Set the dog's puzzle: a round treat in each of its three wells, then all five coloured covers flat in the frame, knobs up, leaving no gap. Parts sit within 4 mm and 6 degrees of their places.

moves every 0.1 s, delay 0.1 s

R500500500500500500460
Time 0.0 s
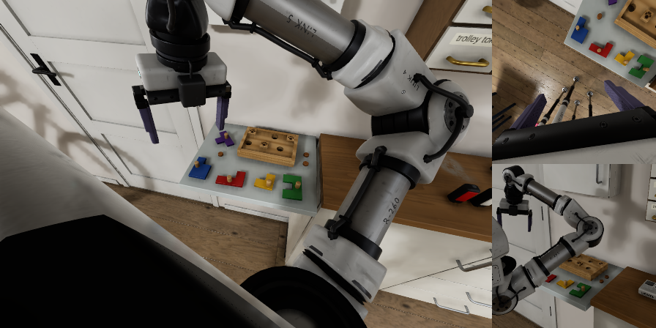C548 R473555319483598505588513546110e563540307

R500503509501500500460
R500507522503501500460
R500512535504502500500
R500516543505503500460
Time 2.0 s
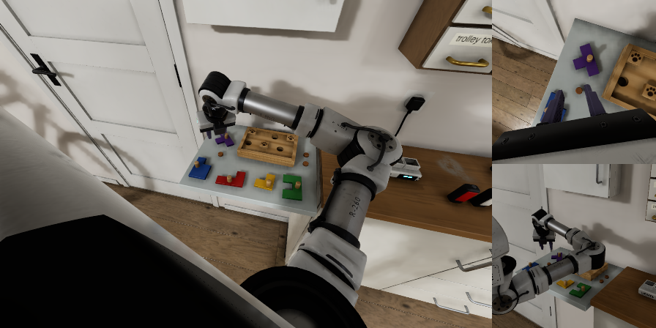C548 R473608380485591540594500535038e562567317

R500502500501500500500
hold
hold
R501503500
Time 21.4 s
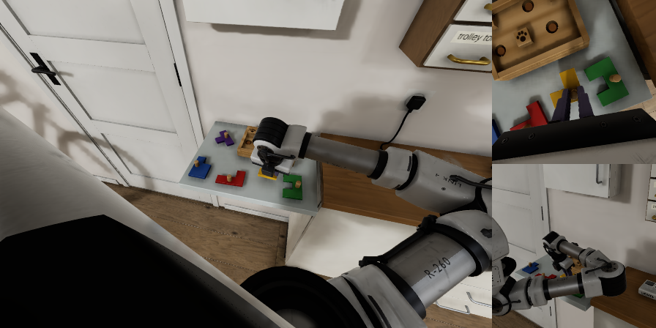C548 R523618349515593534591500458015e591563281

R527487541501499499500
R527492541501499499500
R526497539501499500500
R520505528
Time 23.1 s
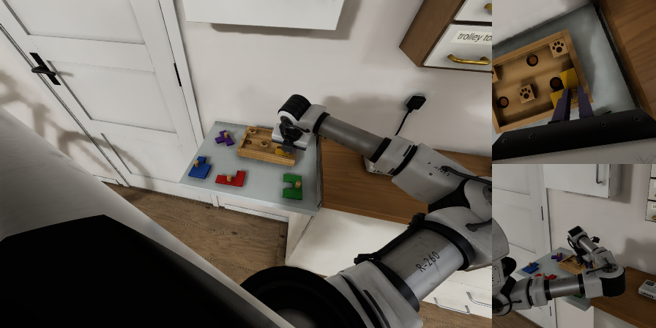C548 R539620372515593535592500461015e590566284

hold
hold
R500501500500500500510
R500501500500500500508
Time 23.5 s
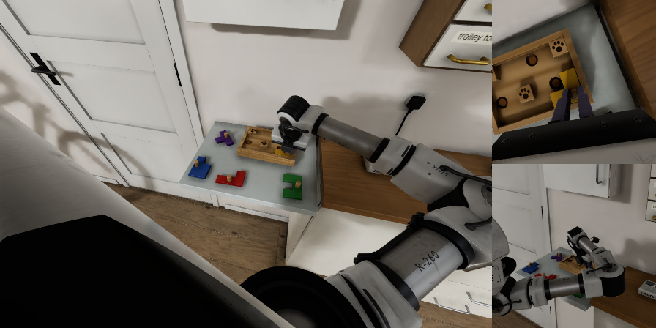C548 R539620372515593535592499461014e590566284

hold
hold
hold
hold
R500497500
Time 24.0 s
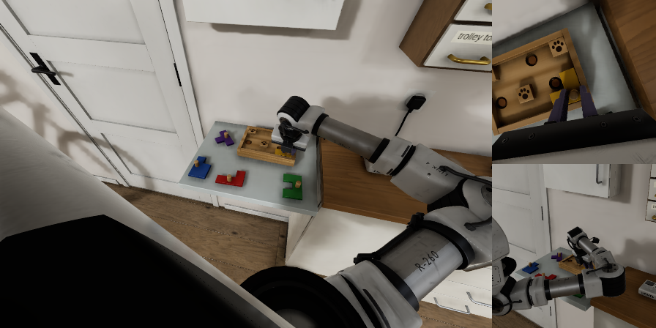C548 R539621372515593535592499461023e590566284

R500485500
R500474498500499500510
R502473487500495500500
R504480473500491500500
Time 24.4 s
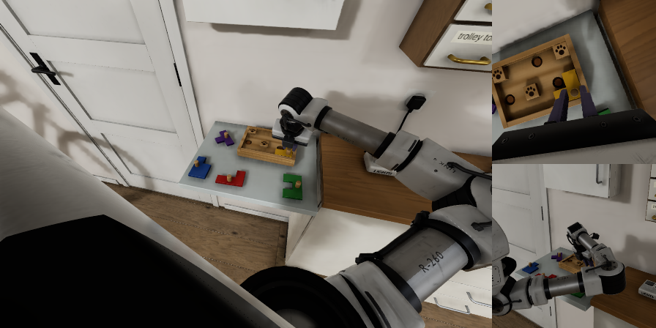C548 R539614371515593535592500462023e590563283

R506492459500487500500
R506502451499485501500
R506511449499485501500e517519445
R506517451499486501500
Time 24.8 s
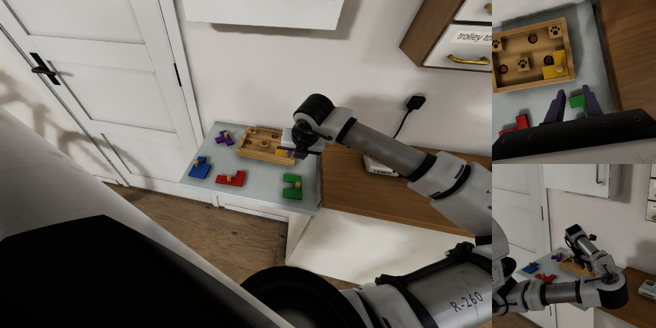C548 R541611354508593537598500480033e596563268

R504521463500488500500
R503521476500490500500
R501514489
hold
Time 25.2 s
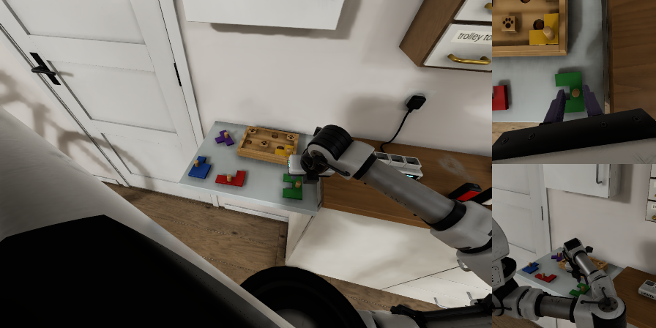C548 R543618340501592538600500496033e599571249

R500501500499500500500
R500500500
R500500500
R500501500
R500507500
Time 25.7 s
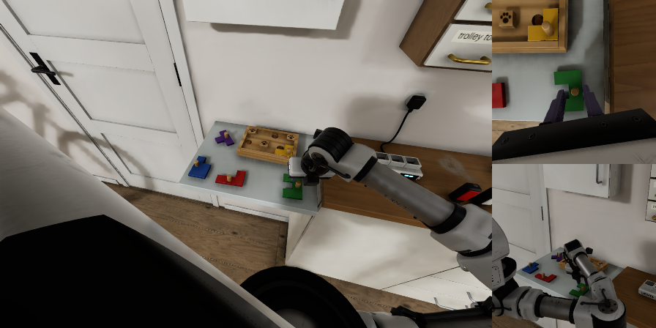C548 R542619340501593537600500496033e599572248

R500513501
R500516501
R500515501500500500491
R499511500
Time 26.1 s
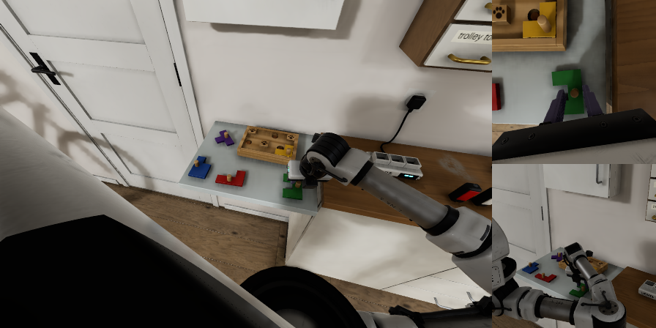C548 R542623340501593537600500496033e599574249

R500506500
hold
R500501500
R500500500500500500476
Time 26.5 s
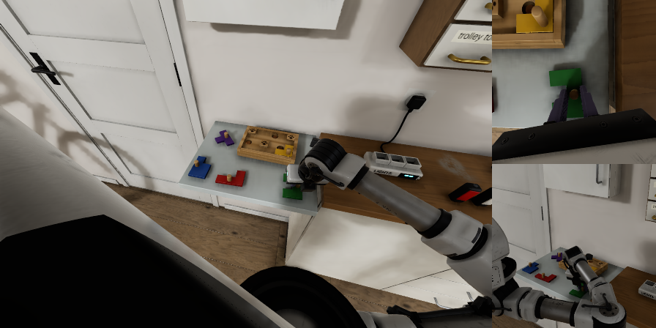C548 R542626340501593537600500496024e599575249

hold
hold
hold
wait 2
R499486501
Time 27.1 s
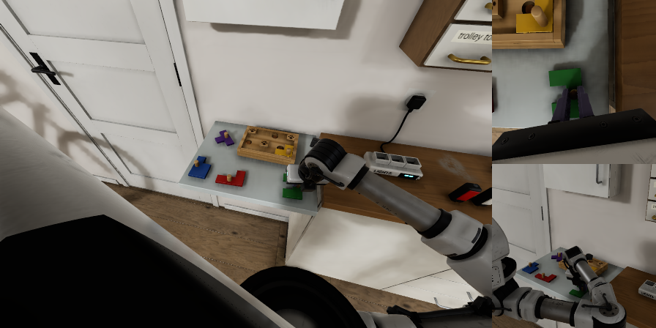C548 R542626340501593537600500496014e599575249

R498473505500501500500
R493467518500502500500
R487469532500503500500
R483474543500503500500
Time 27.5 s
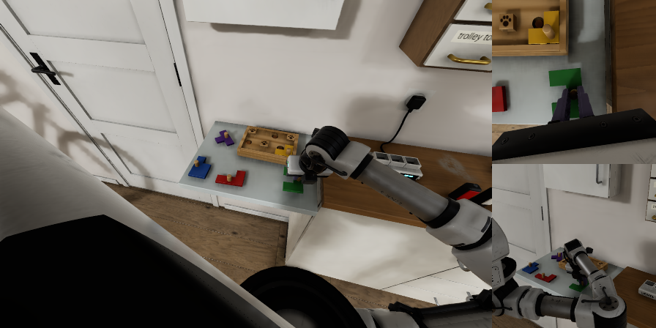C548 R541618343502593537600500495014e599570253

R482479547501503500500
R481484548501503500500
R480488549501503500500
R480493550501503500500
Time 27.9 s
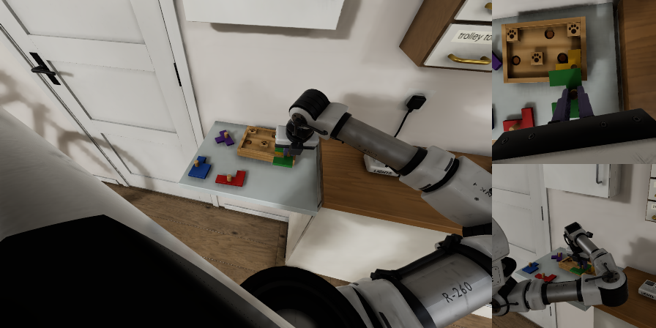C548 R534609362503593537600500490014e594563274

R481498548501503500500
R486507537501503500500
R491512525
R497510512
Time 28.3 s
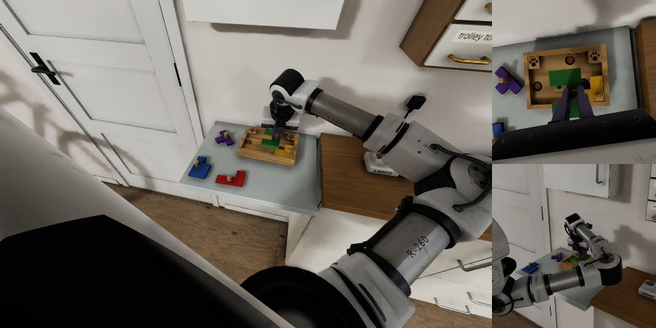C548 R526608381505593537599500486014e585561292

R499504504
hold
hold
R500508500499501500500
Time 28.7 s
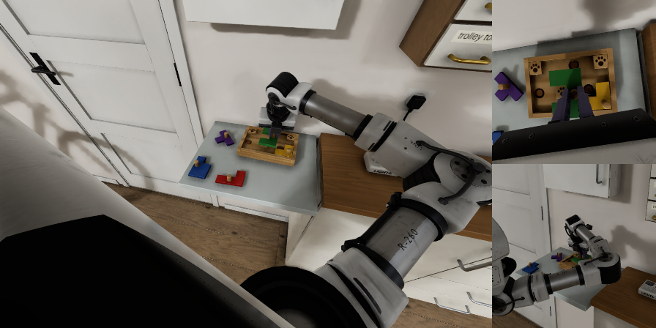C548 R525611384505593537599500486014e583562295

R499516500
R499517500
R500514500
R500511500
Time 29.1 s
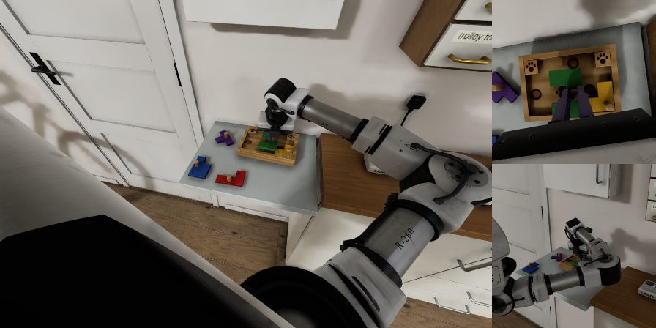C548 R525616384505593537599500485014e583564295

R500509500
R500507500
R500506500
R500504500
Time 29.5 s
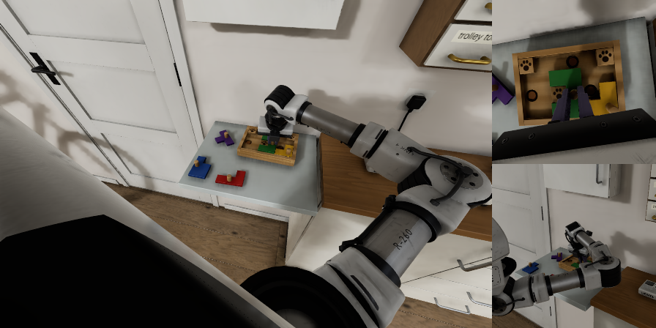C548 R525620384505593537599500485014e583566295

hold
hold
R500500500500500500510
R500500500500500500508
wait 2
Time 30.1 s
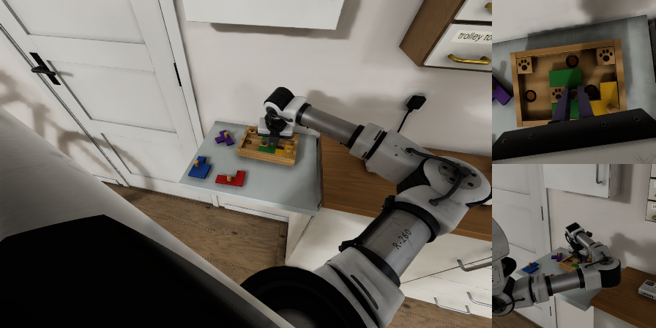C548 R525620384506593537599500485014e583567295

hold
hold
R500493500
R500481500e500495499
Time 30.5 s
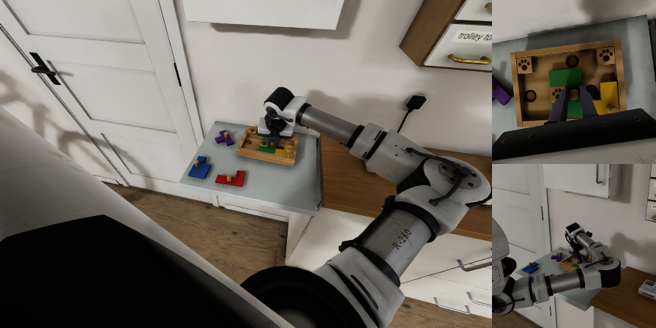C548 R525620384505593537599500485022e583567295

R495475498500499500510
R486479495500497500500
R473487492500496500500
R460493489501494500500
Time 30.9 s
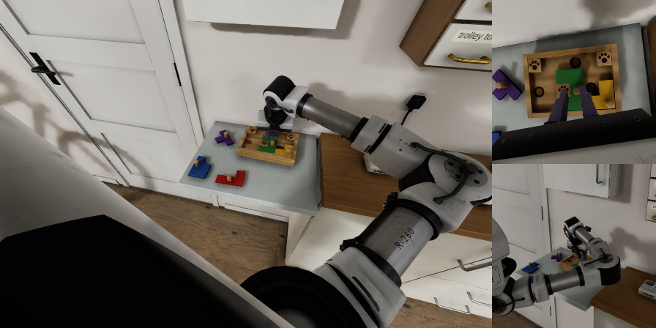C548 R523612383505593537599500486022e583563296

R452497486501493500500
R450499485501493500500
R449501485501493500500
R449503485501492500500
